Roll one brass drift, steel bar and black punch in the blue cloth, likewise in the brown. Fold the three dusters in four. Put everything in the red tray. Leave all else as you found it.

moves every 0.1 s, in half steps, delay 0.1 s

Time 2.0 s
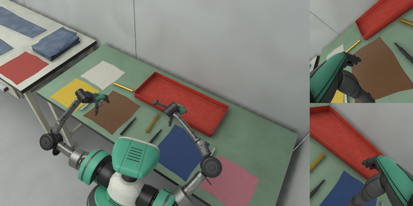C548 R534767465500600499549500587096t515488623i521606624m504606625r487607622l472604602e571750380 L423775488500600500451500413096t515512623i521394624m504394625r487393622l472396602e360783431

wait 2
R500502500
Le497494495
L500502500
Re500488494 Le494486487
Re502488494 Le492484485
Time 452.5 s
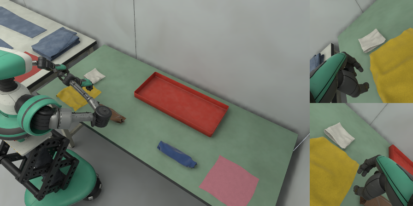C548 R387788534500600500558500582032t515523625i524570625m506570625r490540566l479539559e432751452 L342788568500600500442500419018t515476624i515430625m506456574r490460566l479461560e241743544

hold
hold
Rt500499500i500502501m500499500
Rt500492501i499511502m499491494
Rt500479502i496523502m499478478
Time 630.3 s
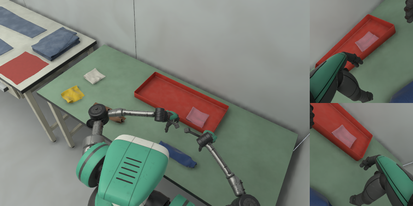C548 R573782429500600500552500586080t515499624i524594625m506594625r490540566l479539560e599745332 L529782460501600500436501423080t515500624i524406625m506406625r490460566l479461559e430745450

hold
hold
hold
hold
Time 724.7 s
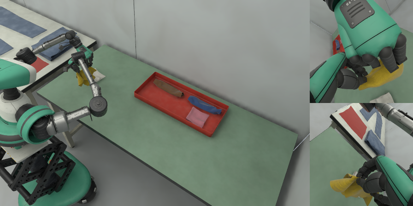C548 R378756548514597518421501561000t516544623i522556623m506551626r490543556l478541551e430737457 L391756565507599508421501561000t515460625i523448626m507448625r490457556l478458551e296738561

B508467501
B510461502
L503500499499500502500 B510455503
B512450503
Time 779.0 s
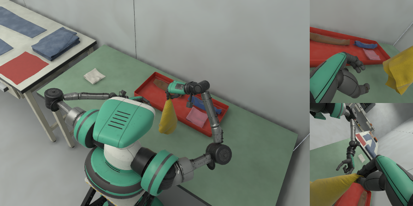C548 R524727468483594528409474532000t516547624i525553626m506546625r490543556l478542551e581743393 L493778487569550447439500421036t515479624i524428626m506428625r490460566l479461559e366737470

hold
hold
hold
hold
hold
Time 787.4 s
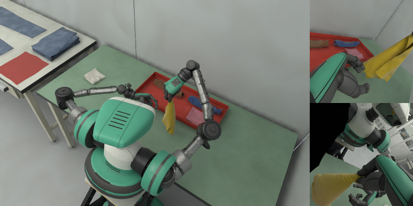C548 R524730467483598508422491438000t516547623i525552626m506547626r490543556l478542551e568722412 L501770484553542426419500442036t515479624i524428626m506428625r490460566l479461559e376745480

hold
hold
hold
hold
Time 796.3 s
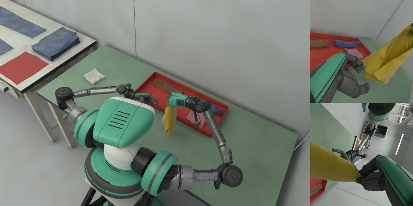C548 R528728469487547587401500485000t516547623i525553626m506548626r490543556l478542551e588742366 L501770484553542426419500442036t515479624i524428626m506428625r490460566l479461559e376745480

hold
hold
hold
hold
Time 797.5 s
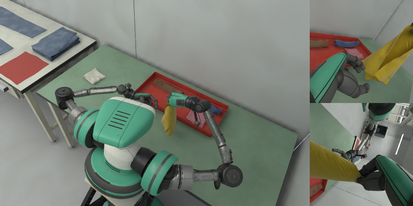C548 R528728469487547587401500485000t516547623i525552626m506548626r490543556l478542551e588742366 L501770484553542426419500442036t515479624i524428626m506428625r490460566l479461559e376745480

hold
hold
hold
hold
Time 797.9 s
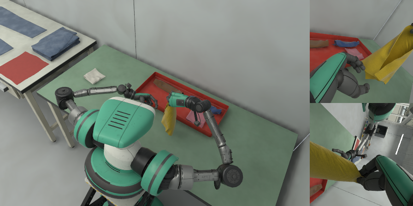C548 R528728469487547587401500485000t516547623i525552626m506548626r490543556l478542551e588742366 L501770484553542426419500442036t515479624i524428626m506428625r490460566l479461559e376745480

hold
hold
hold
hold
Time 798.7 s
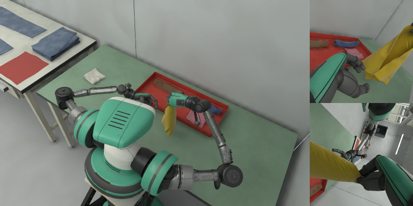C548 R528728469487547587401500485000t516547623i525552626m506548626r490543556l478542551e588742366 L501770484553542426419500442036t515479624i524428626m506428625r490460566l479461559e376745480

hold
hold
hold
hold
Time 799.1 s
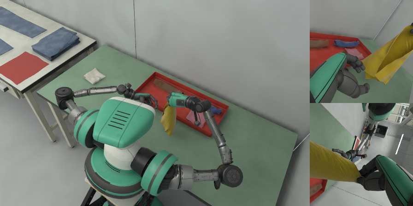C548 R528728469487547587401500485000t516547623i525552626m506548626r490543556l478542551e588742366 L501770484553542426419500442036t515479624i524428626m506428625r490460566l479461559e376745480

hold
hold
hold
hold
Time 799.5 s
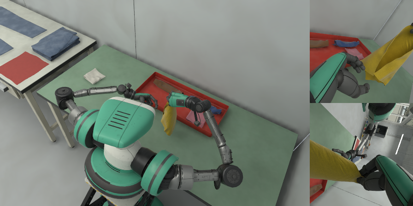C548 R528728469487547587401500485000t516547623i525552626m506548626r490543556l478542551e588742366 L501770484553542426419500442036t515479624i524428626m506428625r490460566l479461559e376745480

hold
hold
hold
hold
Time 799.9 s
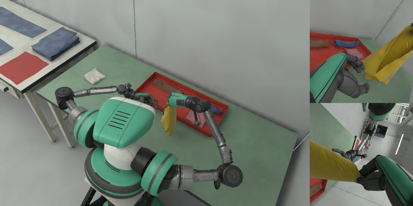C548 R528728469487547587401500485000t516547623i525552626m506548626r490543556l478542551e588742366 L501770484553542426419500442036t515479624i524428626m506428625r490460566l479461559e376745480

hold
L503496499500502500500t500498500i500502500m500502500
L506492496500504500500t500495499i500503499
L513488494500508500500t500498500i500501500
L516486491500512500500t500496500i500503500m500502500
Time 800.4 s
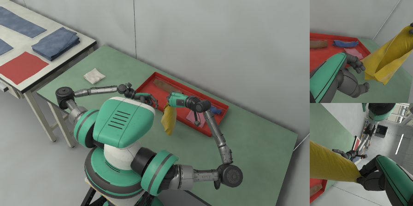C548 R528728469487547587401500485000t516547623i525552626m506548626r490543556l478542551e588742366 L502769484551542425418500443031t515476624i524430625m506429625r490460566l479461559e376745481

L520488490500512500500t501490498i500505499m500505499r500500497l500500498
L520490490500512500500t500501500i500499500m500499500r500500501l500500501
L520492490500514500500m500498501r500500501l500500501
L522494491500514500500
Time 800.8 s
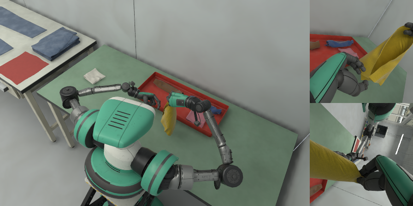C548 R528728469487547587401500485000t516547623i525552626m506548626r490543556l478542551e588742366 L506767482545542421413500451026t516472623i524432625m506431625r490460565l479461559e381747484

L523496489500514500500i500499500
L523498487500512500500
L523498487500510500500
L522500484500508500500
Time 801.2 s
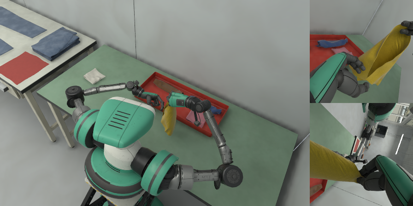C548 R528728469487547587401500485000t516547623i525552626m506548626r490543556l478542551e588742366 L510767479537542417409500459032t515476624i524430625m506429626r490460566l479461560e388750488

L518506479
L513512473
L512516466
L512516466
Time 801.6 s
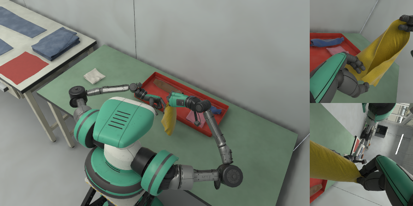C548 R528728469487547587401500485000t516547623i525552626m506548626r490543556l478542551e588742366 L514768475535542416408500462032t515476624i524430625m506430626r490460566l479461560e391751490

L508514471
L505512480
L502506488
hold
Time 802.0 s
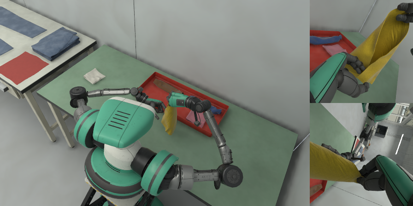C548 R528728469487547587401500485000t516547623i525552626m506548626r490543556l478542551e588742366 L515771470535542416408500462032t515476624i524430625m506430626r490460566l479461560e392752490

L500500500
hold
hold
hold
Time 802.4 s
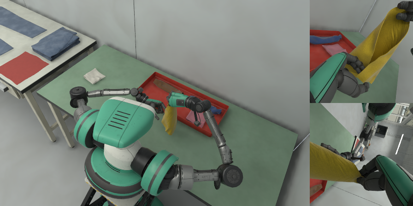C548 R528728469487547587401500485000t516547623i525552626m506548626r490543556l478542551e588742366 L515771469535542416408500462032t515476624i524430625m506430626r490460566l479461560e392753490

hold
hold
hold
L500496494t500497500i500504500m500505499
L501494490t500496500i500505500m500506499
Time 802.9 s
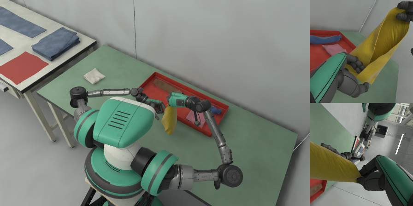C548 R528728469487547587401500485000t516547623i525552626m506548626r490543556l478542551e588742366 L515771469535542416408500462032t515476624i524430625m506430626r490460566l479461560e392753490

Lt500496500i500505500m500505500
L501498496t500497500i500505500m500504500
Lt500497500i500505500m500504500
Lt500497500i500505500m500505500
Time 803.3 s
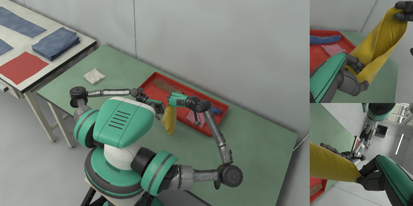C548 R528728469487547587401500485000t516547623i525552626m506548626r490543556l478542551e588742366 L515771468535542416408500462020t515472624i524437625m506437625r490460566l479461560e392752490

Lt500497500i500505500m500505500
Lt500497500i500505500m500505500
Lt500496500i500505500m500505500
Li500505500m500505500
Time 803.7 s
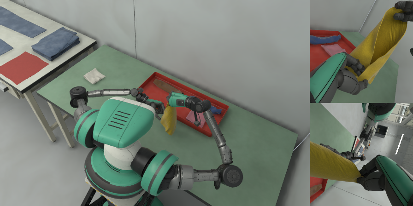C548 R528728469487547587401500485000t516547623i525552626m506548626r490543556l478542551e588742366 L515771468535542416408500462010t515468624i524443626m506443625r490460566l479461560e392752490

Lt499496500i500506500m500505500
Lt499496500i500506500m500505500
Lt500496500i500506499m500505500
Lt500496500m500505499
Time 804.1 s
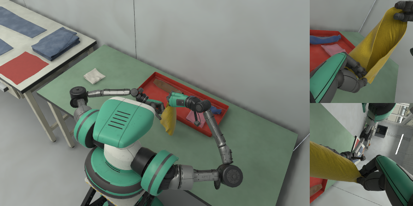C548 R528728469487547587401500485000t516547623i525552626m506548626r490543556l478542551e588742366 L515771468535542416408500462000t515464624i524449626m506449626r490460566l479461560e392752490

Lt500494500
Lt500495499m500502499
Lt502480493i496510496m499510495r500499498l500500498
Lt504467484i494516492m498517490r500500497
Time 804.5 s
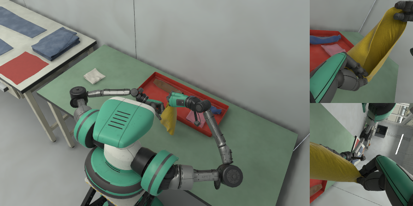C548 R528728469487547587401500485000t516547623i525552626m506548626r490543556l478542551e588742366 L515771468535542416408500462000t515464625i525451625m507450626r490460566l479461560e392752490

Lt506459477i492520489m497520487r500500497l501500497
Lr500500497
Lt506460478r500500497l501499497
Li492520490r500500497
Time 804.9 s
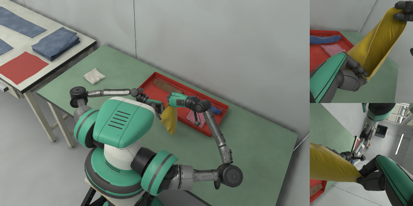C548 R528728469487547587401500485000t516547623i525552626m506548626r490543556l478542551e588742366 L515771468535542416408500462000t515462625i525451625m506452625r490460562l479461556e392752490

Lr500500497l500500498
Lr500499497l500500498
Ll500500498
Lr500499498l500499498
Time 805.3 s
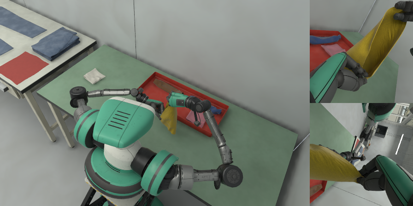C548 R528728469487547587401500485000t516547623i525552626m506548626r490543556l478542551e588742366 L515771468535542416408500462000t514463625i524451625m506452625r490459558l479460553e392752490

hold
Lr499499499l500499499
Lr499499499l500499499
hold
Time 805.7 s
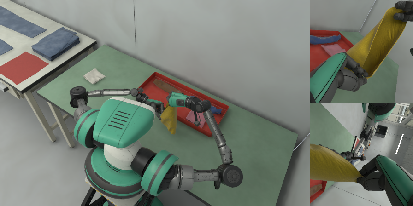C548 R528728469487547587401500485000t516547623i525552626m506548626r490543556l478542551e588742366 L515771468535542416408500462000t514463625i524451625m506452625r490458557l478459552e392752490

Lr500499499
hold
hold
hold
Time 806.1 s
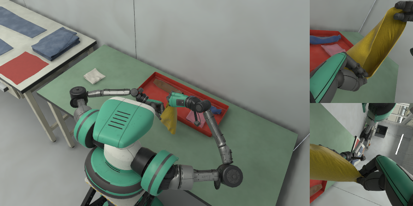C548 R528728469487547587401500485000t516547623i525552626m506548626r490543556l478542551e588742366 L515771468535542416408500462000t514463625i524451625m506452625r490458556l478458551e392752490

Lr500499500
hold
hold
hold
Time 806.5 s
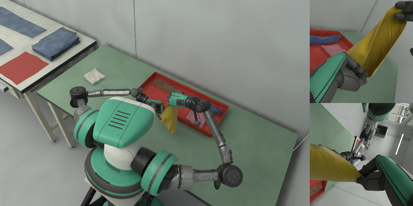C548 R528728469487547587401500485000t516547623i525552626m506547626r490543556l478542551e588742366 L515771468535542416408500462000t514463625i524451625m506452625r490457556l478458551e392752490

hold
hold
hold
hold
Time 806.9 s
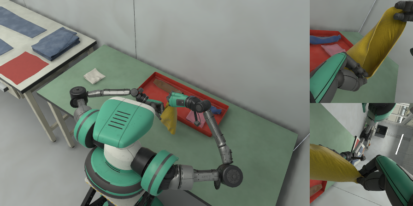C548 R528728469487547587401500485000t516547623i525552626m506547625r490543556l478542551e588742366 L515771468535542416408500462000t514463625i524451625m506452625r490457556l478458551e392752490

hold
hold
hold
hold
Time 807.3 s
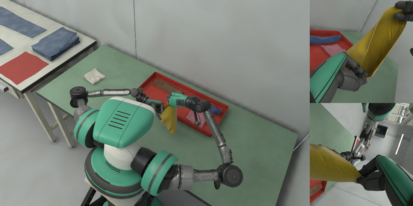C548 R528728469487547587401500485000t516547623i525552626m506547625r490543556l478542551e588742366 L515771468535542416408500462000t514463625i524451625m506452625r490457556l478458551e392752490

hold
hold
hold
hold
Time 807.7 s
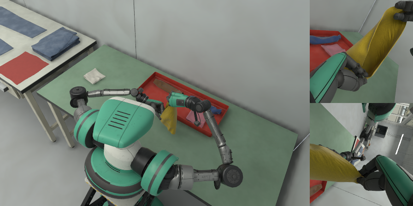C548 R528728469487547587401500485000t516547623i525552626m506547625r490543556l478542551e588742366 L515771468535542416408500462000t514463625i524451625m506452625r490457556l478458551e392752490

hold
hold
hold
hold
